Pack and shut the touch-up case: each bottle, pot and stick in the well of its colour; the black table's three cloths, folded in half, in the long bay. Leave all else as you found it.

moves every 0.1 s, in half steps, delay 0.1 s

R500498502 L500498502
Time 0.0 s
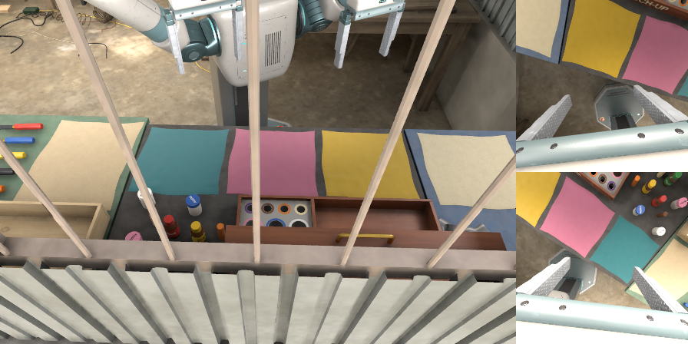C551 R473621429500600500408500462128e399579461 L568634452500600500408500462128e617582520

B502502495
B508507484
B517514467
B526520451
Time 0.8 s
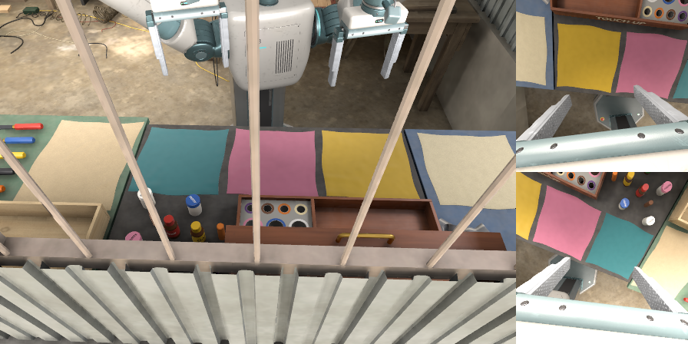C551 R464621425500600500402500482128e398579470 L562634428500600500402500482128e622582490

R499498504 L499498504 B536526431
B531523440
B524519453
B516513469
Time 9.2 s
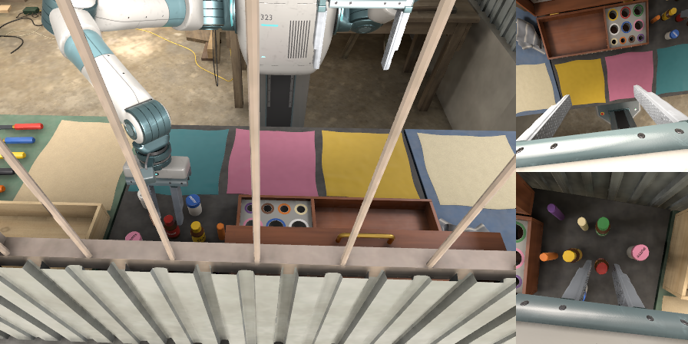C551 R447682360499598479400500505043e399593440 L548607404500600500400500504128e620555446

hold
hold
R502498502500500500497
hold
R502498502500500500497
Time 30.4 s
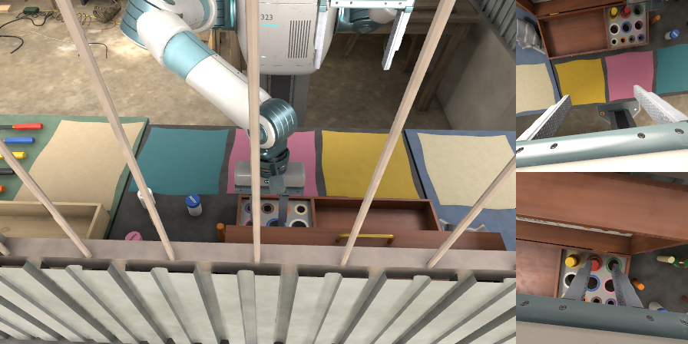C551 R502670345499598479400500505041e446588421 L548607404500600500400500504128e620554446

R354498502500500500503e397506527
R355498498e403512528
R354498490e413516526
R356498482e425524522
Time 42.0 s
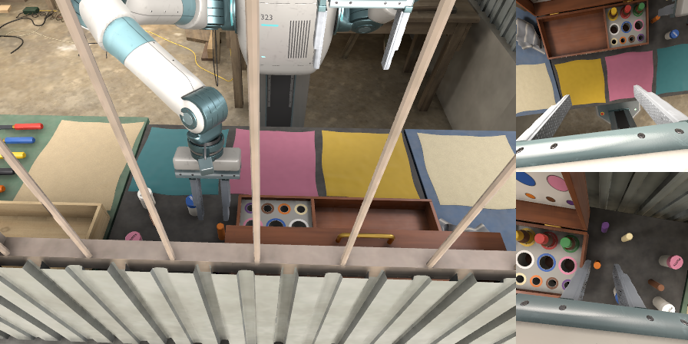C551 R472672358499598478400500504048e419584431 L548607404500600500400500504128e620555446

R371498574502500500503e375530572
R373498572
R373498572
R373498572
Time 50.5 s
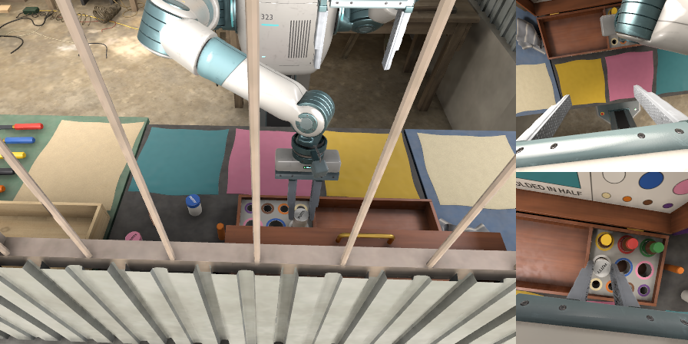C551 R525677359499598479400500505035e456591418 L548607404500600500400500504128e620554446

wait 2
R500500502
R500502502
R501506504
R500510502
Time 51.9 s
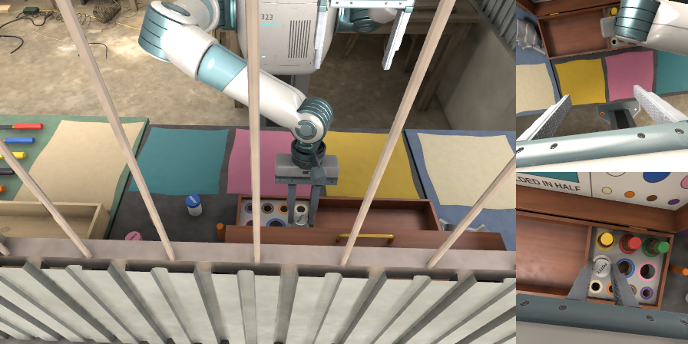C551 R525681359499598479400500505035e456593417 L548607404500600500400500504128e620554446

R498512502
R498512502
R498510502
R498510502
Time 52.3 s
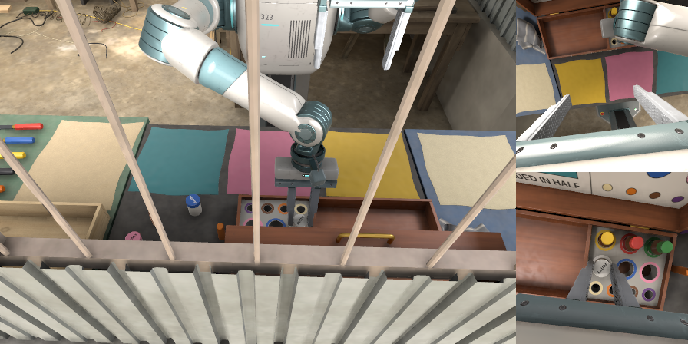C551 R525683359499598479400500505035e456595417 L548607404500600500400500504128e620554446

R498510502
R498510502
hold
hold
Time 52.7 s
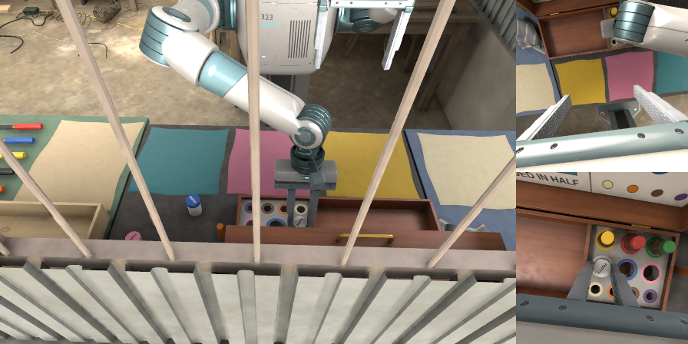C551 R525685359499598479400500505035e456596416 L548607404500600500400500504128e620554446

R498502502500500500509
hold
hold
hold
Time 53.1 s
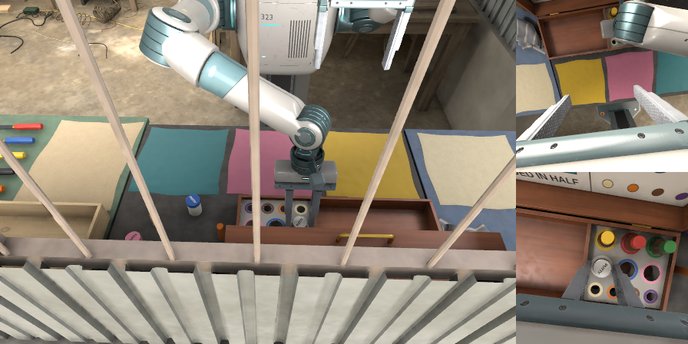C551 R525685359499598479400500505044e456596416 L548607404500600500400500504128e620554446

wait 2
R500488502
R496474503
R485454507
R466442512500500500503e468466516
R433450520e437464522
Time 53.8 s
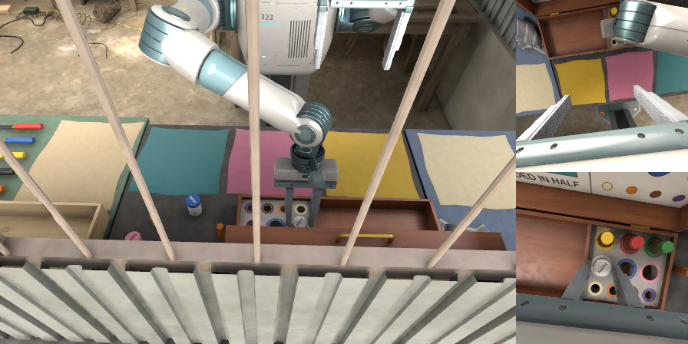C551 R524683359499598479400500505044e455595417 L548607404500600500400500504128e620554446

R401468528e407470527
R378486535e386480531
R369496538500500500503e376486535
R365498539e375492539
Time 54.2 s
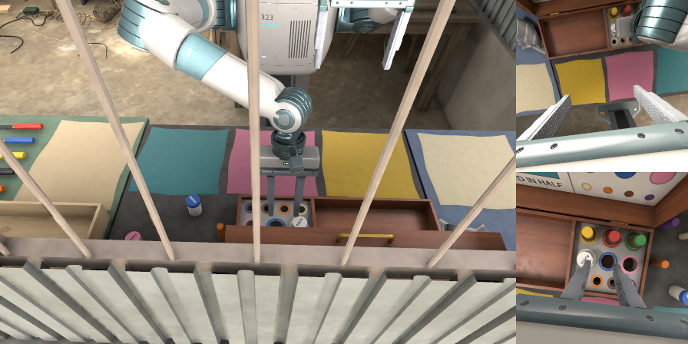C551 R512677362499598479400500505047e443589421 L548607404500600500400500504128e620555446

R365498541e376496545
R365498541e379502549
R363498539500500500504e382502554
R363500539e385508558
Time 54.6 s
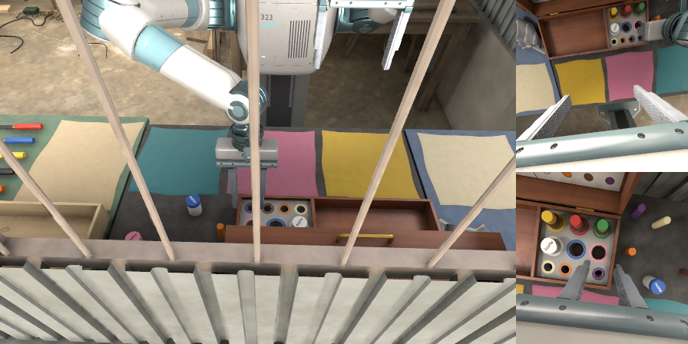C551 R492677368499598478400500504050e424587428 L548607404500600500400500504128e620555446

R365500539e388508563
R369504538e394516564
R377514537e405520560
R408532529
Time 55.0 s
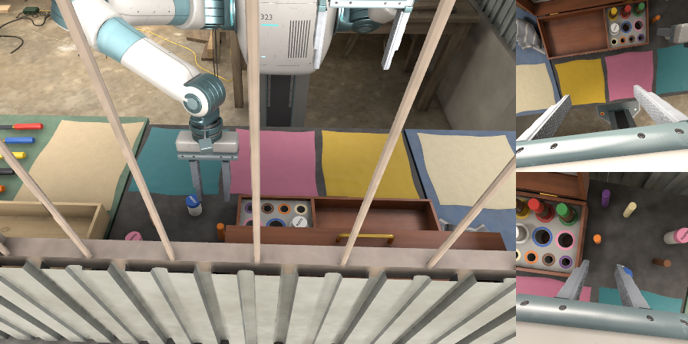C551 R471677374499598478400500504054e406588438 L548607404500600500400500504128e620554446

R442550519502500502503
R474552511
R493544505
R498526502500500500500
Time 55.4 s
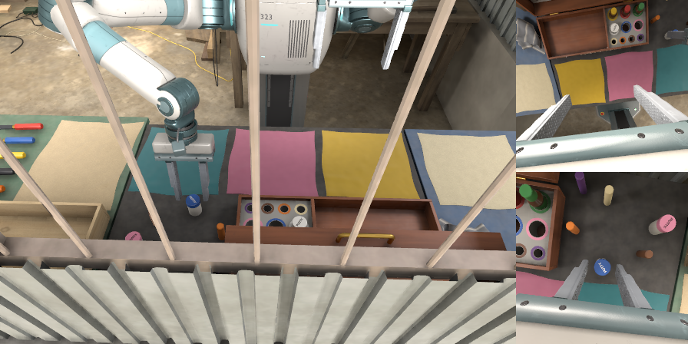C551 R459683377499598479400500504057e396592443 L548606404500600500400500504128e620554446

R500512502
hold
hold
hold
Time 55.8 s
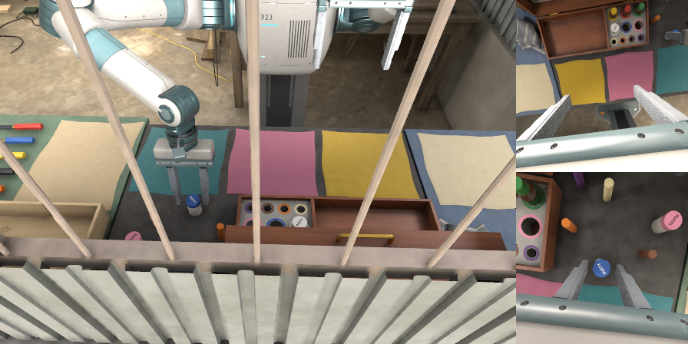C551 R459687377499598479400500504057e396594442 L548607404500600500400500504128e620554446

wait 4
R504498501
hold
hold
hold
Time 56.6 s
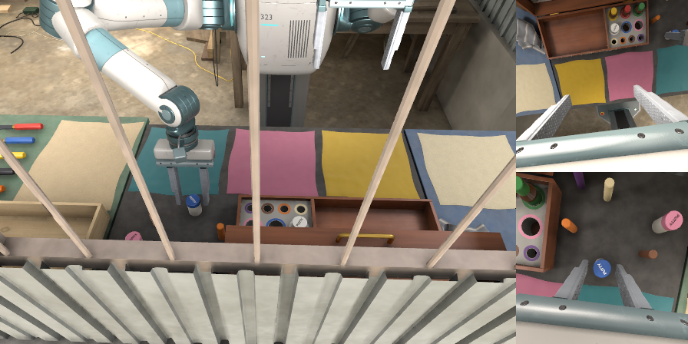C551 R459687377499598479400500504057e396594442 L548607404500600500400500504128e620554446

hold
R500498502500500500497
hold
R500498502500500500497
hold
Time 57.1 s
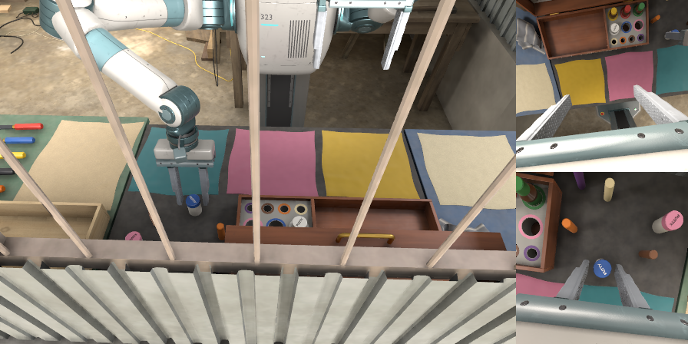C551 R459687377499598479400500504054e396594442 L548607404500600500400500504128e620554446

R500498502500500500497
hold
R500498502500500500497
hold
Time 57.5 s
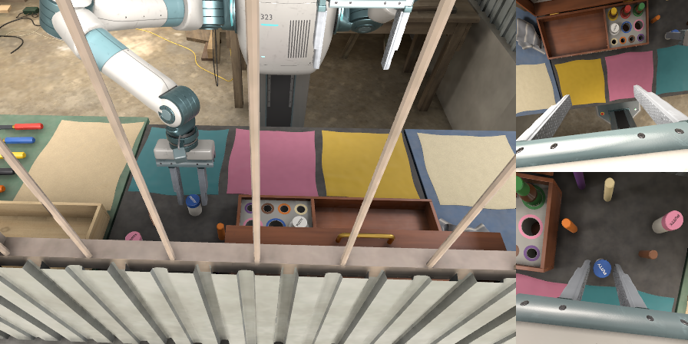C551 R459687377500598479400500504048e396594442 L548607404500600500400500504128e620554446

R502498502500500500497
hold
R502498502500500500497
hold
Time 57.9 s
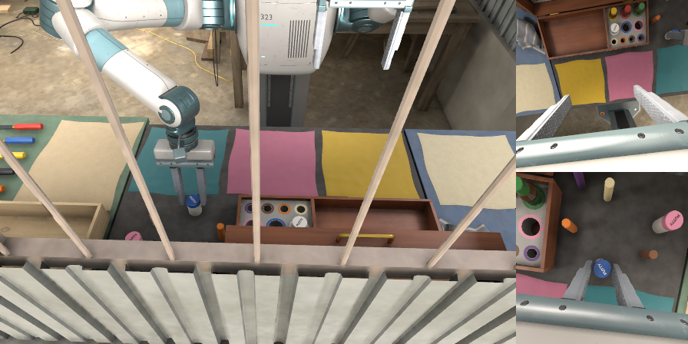C551 R459687377500598479400501504042e396594442 L548607404500600500400500504128e620554446

R500498502500500500497
hold
R500498502498500500497
hold
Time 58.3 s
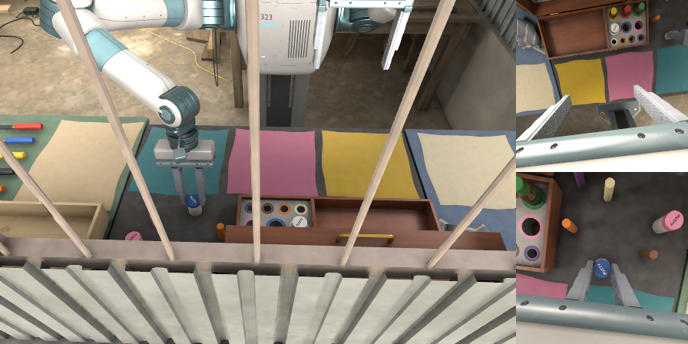C551 R459687377500598479400501504036e396594442 L548607404500600500400500504128e620554446

R500498502500500500497
R500498502500500500497
R500498502500500500497
hold
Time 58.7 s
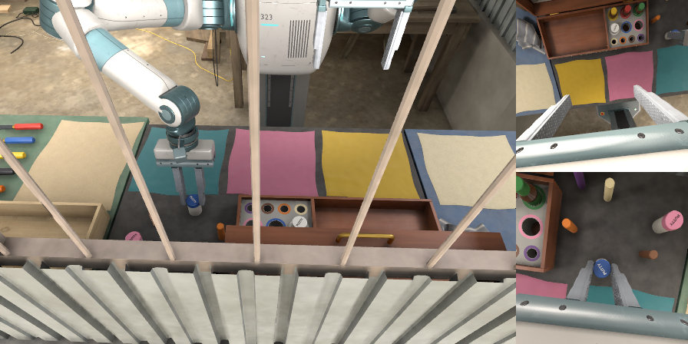C551 R459687377500598479400501504035e396594442 L548607404500600500400500504128e620554446

hold
R500486502
R500472502
R502442502
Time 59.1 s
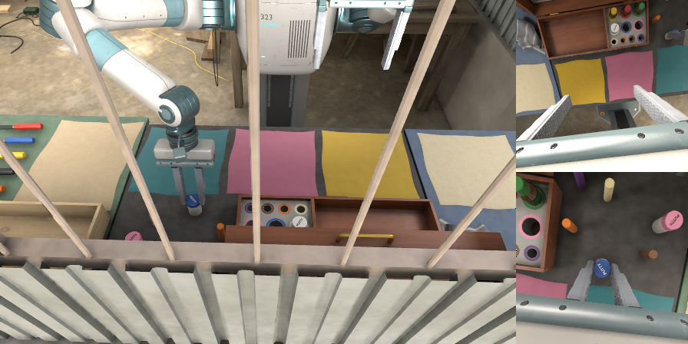C551 R459686377500598479400501504035e396594442 L548607404500600500400500504128e620554446

R506418501e510460512
R527402493
R554404484
R589428474500500502500
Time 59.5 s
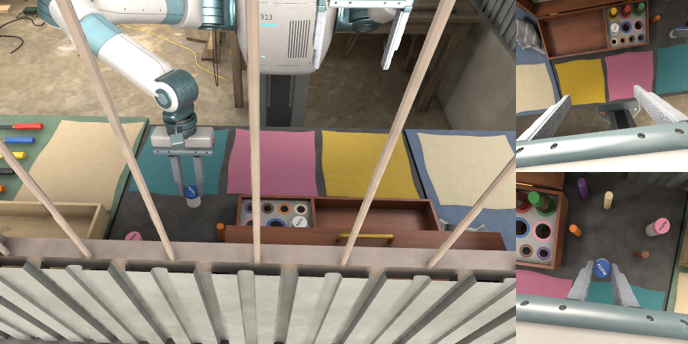C551 R460675376500598479400501504035e397589444 L548606404500600500400500504128e620554446

R614458465
R631480458e617482430
R636494457e624490431
R638496454e626496434
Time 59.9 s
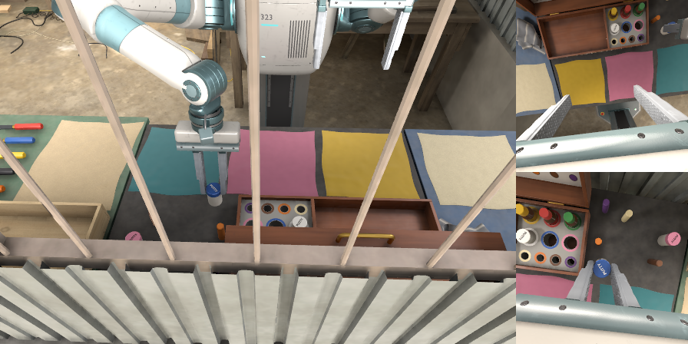C551 R477668371499598479400500505035e409584437 L548607404500600500400500504128e620554446

R638498456e629506438
R636502457e630514442
R631508458e627518448
R608526466e605530454
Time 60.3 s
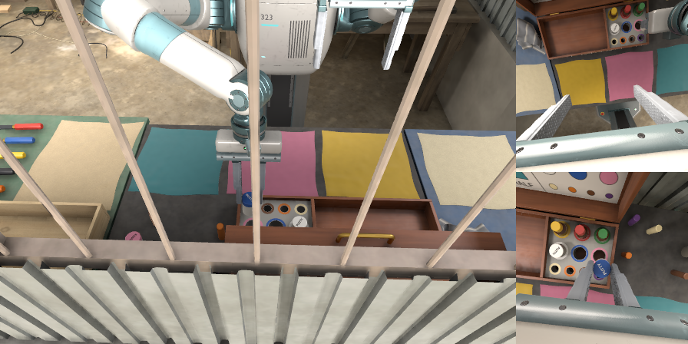C551 R498668364498598480400499505035e429583427 L548607404500600500400500504128e620554446

R581542475e579536463
R548548487e548536473
R523542494
R508526499
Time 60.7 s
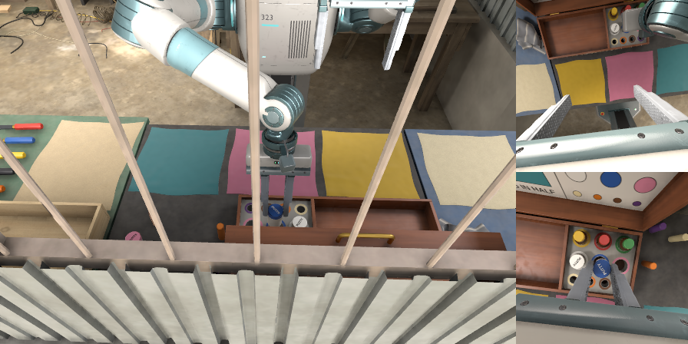C551 R510674359498598480400499505035e443588421 L548607404500600500400500504128e620555446

hold
hold
hold
hold
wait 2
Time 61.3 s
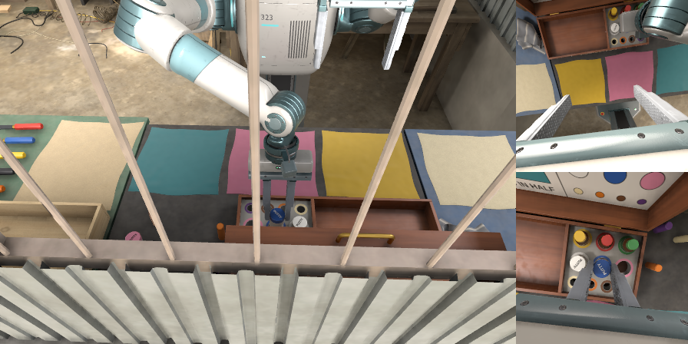C551 R511677359499598479400500504035e444589420 L548607404500600500400500504128e620555446

R496498503
hold
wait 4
R501500504
R501504504
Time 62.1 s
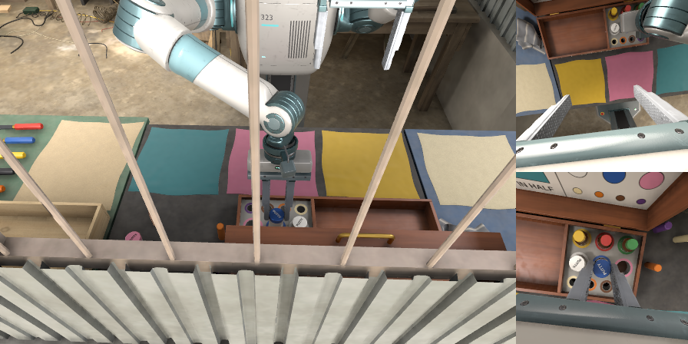C551 R511677359499598479400500504035e444589420 L548607404500600500400500504128e620555446

R501508504
R501510504
R498510502
R498510502
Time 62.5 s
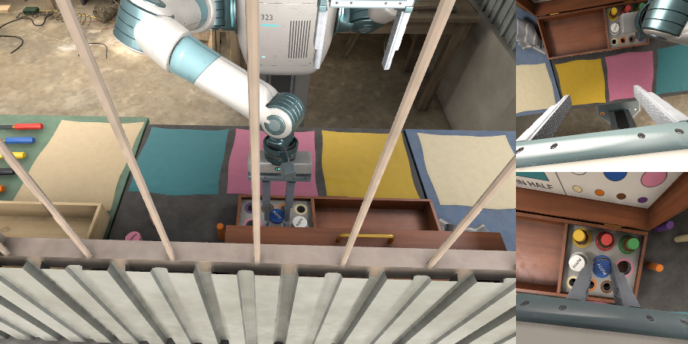C551 R511679359499598479400500504035e444590420 L548607404500600500400500504128e620555446

R498510502
R500512502
R500512502
R500512502
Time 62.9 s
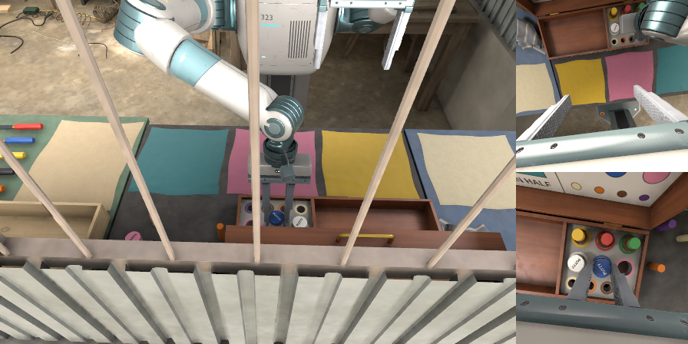C551 R511680359499598479400500505035e444591420 L548607404500600500400500504128e620555446

R498512502
R498512502
R498510502
R498510502
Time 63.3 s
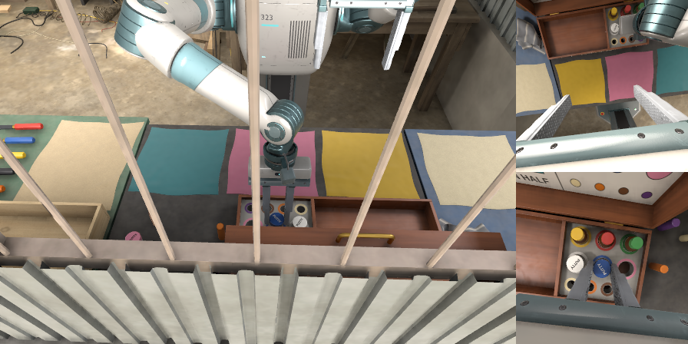C551 R511683359499598479400500504035e444592419 L548607404500600500400500504128e620555446

R498510502
R498512502
R500512502
R500510502
